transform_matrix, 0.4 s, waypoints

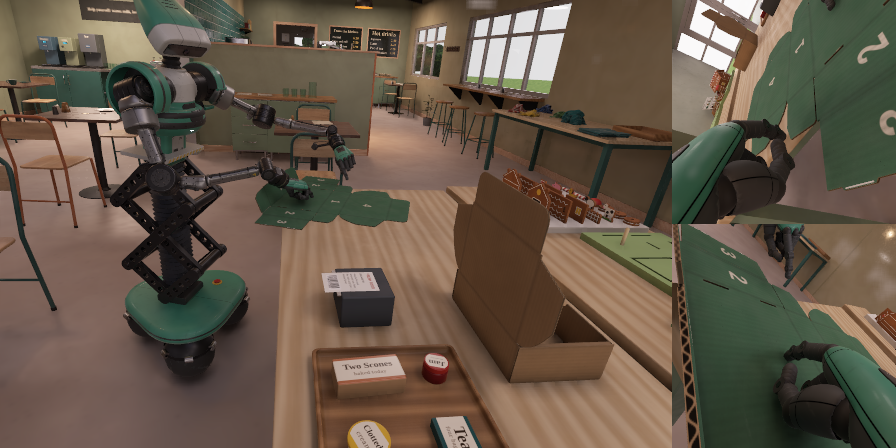R 547 -41 790, 15 19 -97, 63 74 25, 0, tips 33 78 94, 29 115 119, 5 40 64, -10 38 58, -22 37 55. L 671 296 827, 42 -5 -91, -32 93 -20, 0, tips 33 -78 95, 29 -110 121, 6 -40 64, -10 -37 59, -22 -37 55. Base. Camera 934 -1396 1315, -16 91 -39, 98 20 5
right matrix: -0.764 0.627 0.153 0.547 0.645 0.739 0.194 -0.041 0.009 0.247 -0.969 0.790; gripper: 0.000; thumb: 0.033 0.078 0.094; index: 0.029 0.115 0.119; middle: 0.005 0.040 0.064; ring: -0.010 0.038 0.058; little: -0.022 0.037 0.055
left matrix: -0.851 -0.320 0.415 0.671 -0.373 0.926 -0.051 0.296 -0.368 -0.198 -0.908 0.827; gripper: 0.000; thumb: 0.033 -0.078 0.095; index: 0.029 -0.110 0.121; middle: 0.006 -0.040 0.064; ring: -0.010 -0.037 0.059; little: -0.022 -0.037 0.055
base: 0.000 0.000 0.000

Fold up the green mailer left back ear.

right matrix: -0.764 0.632 0.130 0.546 0.645 0.746 0.167 -0.040 0.008 0.211 -0.977 0.781; index: 0.028 0.102 0.124; middle: 0.005 0.040 0.063; little: -0.022 0.038 0.056
left matrix: -0.852 -0.321 0.414 0.671 -0.373 0.926 -0.051 0.296 -0.367 -0.198 -0.909 0.826; little: -0.022 -0.037 0.054
base: 0.000 0.000 0.001
